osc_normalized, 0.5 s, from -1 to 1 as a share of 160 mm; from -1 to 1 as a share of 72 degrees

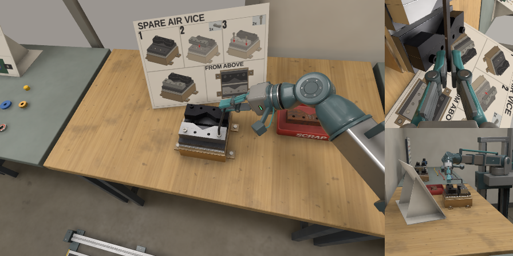R 668 -556 139, 86 -8 -50, 50 -5 87, 4. Base. Camera 610 -182 638, 23 -48 -84, -96 -24 -12

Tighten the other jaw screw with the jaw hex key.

[-0.072, 0.013, 0.001, 0.004, -0.001, -0.121, 1.00, 0.000, 0.000, 0.000]
